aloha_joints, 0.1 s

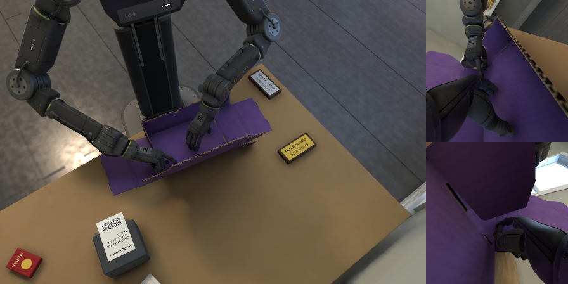R joints 21 45 -50 98 71 -21 -65, 507 -130 8, 57 12 -81, 18 95 27, 0, tips 27 66 79, 24 92 102, 5 33 54, -9 32 49, -19 32 46. L joints 30 33 -60 108 38 -55 -13, 441 30 14, 20 6 -98, -35 94 -1, 71, tips 13 3 105, 18 -81 105, 3 -81 105, -11 -81 102, -23 -82 89. Torso joints 736. Base. Camera 970 -151 1038, -43 19 -88, 38 92 1
[0.523, 0.574, -1.046, 1.882, 0.664, -0.960, -0.230, 0.89, 0.013, 0.003, 0.105, 0.018, -0.081, 0.105, 0.003, -0.081, 0.105, -0.011, -0.081, 0.102, -0.023, -0.082, 0.089, 0.364, 0.787, -0.867, 1.707, 1.239, -0.370, -1.140, 0.00, 0.027, 0.066, 0.079, 0.024, 0.092, 0.102, 0.005, 0.033, 0.054, -0.009, 0.032, 0.049, -0.019, 0.032, 0.046, 0.736, 0.000, 0.000, 0.000]

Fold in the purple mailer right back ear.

[0.521, 0.567, -1.054, 1.858, 0.661, -0.954, -0.238, 0.70, 0.015, -0.001, 0.105, 0.020, -0.080, 0.105, 0.004, -0.081, 0.105, -0.011, -0.081, 0.102, -0.023, -0.082, 0.089, 0.384, 0.801, -0.889, 1.694, 1.342, -0.370, -1.221, 0.00, 0.027, 0.066, 0.079, 0.023, 0.091, 0.102, 0.005, 0.033, 0.054, -0.009, 0.032, 0.049, -0.019, 0.032, 0.046, 0.735, 0.000, 0.000, 0.000]
